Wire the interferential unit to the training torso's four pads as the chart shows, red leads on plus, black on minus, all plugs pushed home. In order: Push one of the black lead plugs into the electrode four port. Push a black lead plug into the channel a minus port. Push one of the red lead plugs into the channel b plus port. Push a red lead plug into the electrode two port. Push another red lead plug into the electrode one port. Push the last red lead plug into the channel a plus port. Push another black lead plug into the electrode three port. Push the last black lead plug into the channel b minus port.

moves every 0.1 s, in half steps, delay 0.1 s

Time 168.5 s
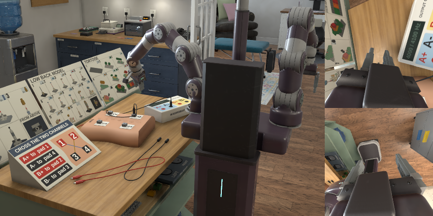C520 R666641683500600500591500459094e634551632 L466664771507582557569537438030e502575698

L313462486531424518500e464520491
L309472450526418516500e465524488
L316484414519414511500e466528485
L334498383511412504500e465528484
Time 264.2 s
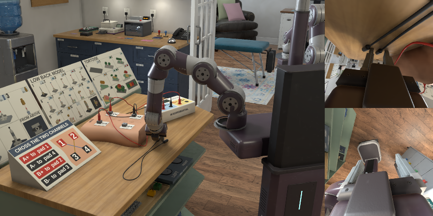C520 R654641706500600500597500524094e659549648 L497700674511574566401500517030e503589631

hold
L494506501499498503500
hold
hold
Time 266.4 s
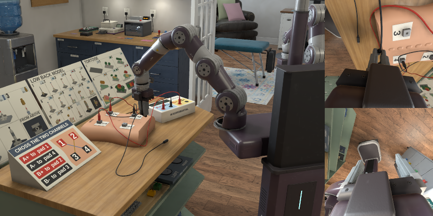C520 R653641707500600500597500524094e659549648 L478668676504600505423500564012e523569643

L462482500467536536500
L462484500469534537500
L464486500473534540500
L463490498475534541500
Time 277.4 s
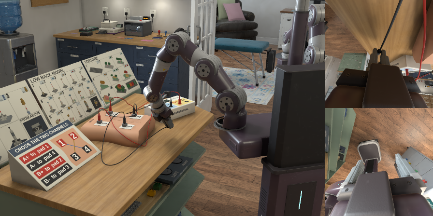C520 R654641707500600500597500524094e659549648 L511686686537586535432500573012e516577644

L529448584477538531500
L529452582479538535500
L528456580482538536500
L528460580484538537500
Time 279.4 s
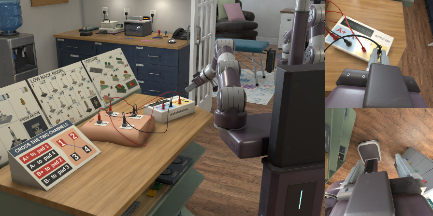C520 R654641707500600500597500524094e659549647 L537669767438567540554500584012e571591685

hold
hold
L498500496
hold
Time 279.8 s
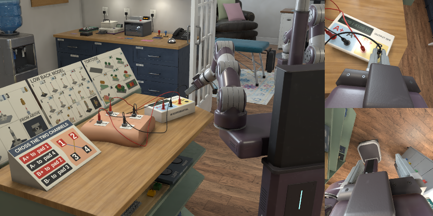C520 R654641706500600500597500524094e659549647 L537672767438567541555500584012e570593686

hold
hold
hold
L498498496
L497498495
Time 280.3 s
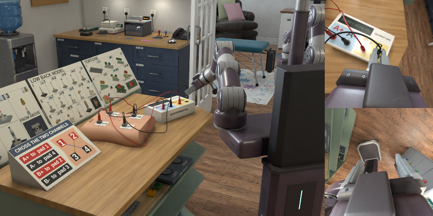C520 R654641707500600500597500524094e659549647 L536672767438567540555500584012e570593686

hold
hold
hold
L501504497
L501512497500502500500
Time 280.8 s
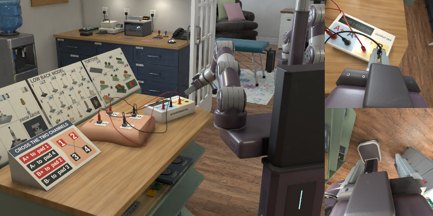C520 R654641707500600500597500524094e659549647 L536672766438567540555500584012e570593686

L503518496
L503520496
L501516497
L499512498
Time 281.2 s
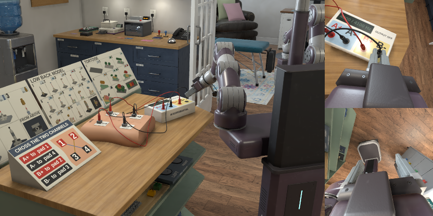C520 R654641707500600500597500524094e659549647 L537676766438567541555500583012e570595686

L499508498
L501508497
L501508497
L499508498
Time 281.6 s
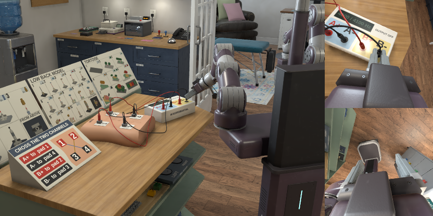C520 R654641707500600500597500524094e659549647 L537679766438567541555500583012e570597687

hold
L498504496
hold
hold
L498510496
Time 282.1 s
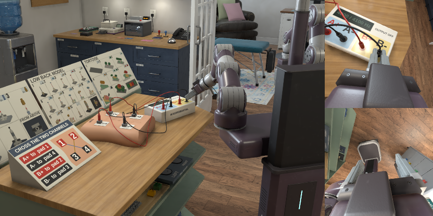C520 R654641707500600500597500524094e659549647 L537679766438567541555500583012e570597687

L498518496
L498522496
L498524496
L498524496
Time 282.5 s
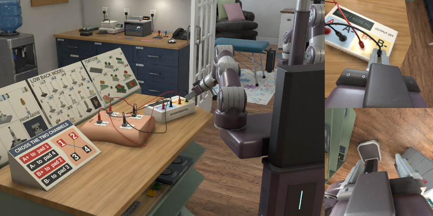C520 R654641706500600500597500524094e659549648 L537680766437566542555500583012e571598688

L498516496
hold
hold
L498506496
L498498496
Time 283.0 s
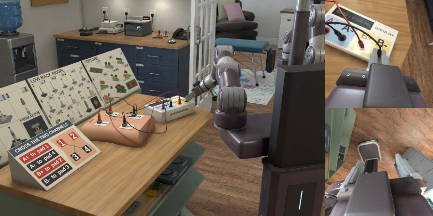C520 R654641706500600500597500524094e659549648 L537681766437566542555500583012e571599688

L498496496
hold
hold
hold
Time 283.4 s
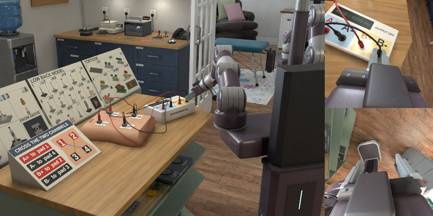C520 R654641707500600500597500524094e659549647 L537681766438567541555500583012e570598688

L500498496
L500500496500500500518
hold
hold
hold
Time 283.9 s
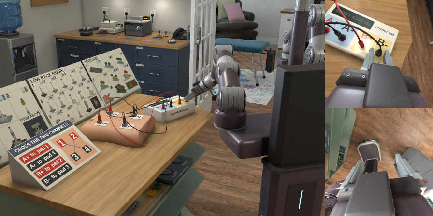C520 R654641706500600500597500524094e659549647 L537681766439567541556500583030e570598688

L503498496
L520486486499500498500
L540472472497500495500
L557462461491500486500
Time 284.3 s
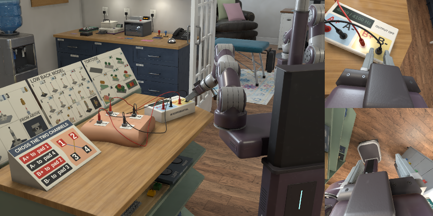C520 R654641707500600500597500524094e659549647 L540680764439568541556500583030e571597687

L560458458485498478515
L548466466478498468500
L531478476474500459540
L521484483472500456535
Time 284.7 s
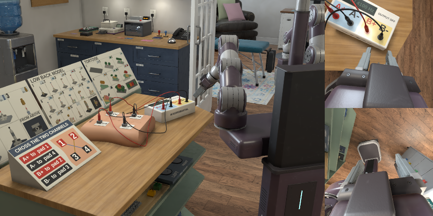C520 R654641706500600500597500524094e659549647 L550672757452582531555500584060e574586681

L521476483474500459500
L526450472484502472500
L528424457493502486500
L526420452
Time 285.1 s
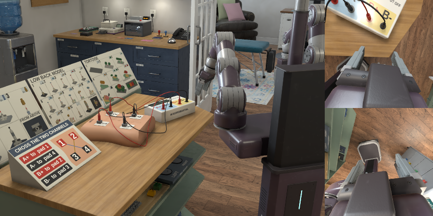C520 R654641707500600500597500524094e659549647 L555665752473595518555500583080e569582679

L518432454
L510454466
L507470477
L503484488
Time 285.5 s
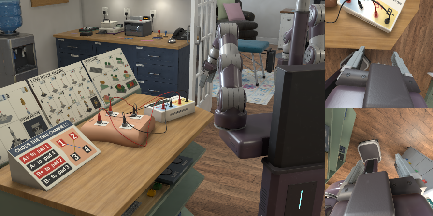C520 R654641706500600500597500524094e659549647 L559652744474595518555499583080e570571670

hold
hold
hold
hold
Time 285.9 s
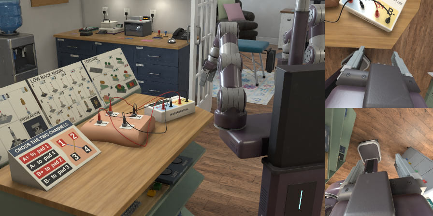C520 R654641707500600500597500524094e659549647 L559651743474595517555500583080e570570668

hold
hold
hold
hold
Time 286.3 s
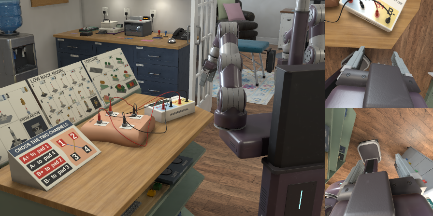C520 R654641707500600500597500524094e659549647 L559651743474595517555500583080e570570669

hold
hold
hold
hold
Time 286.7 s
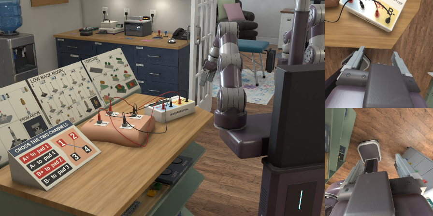C520 R654641707500600500597500524094e659549647 L559651743474595517555500583080e570570669

done
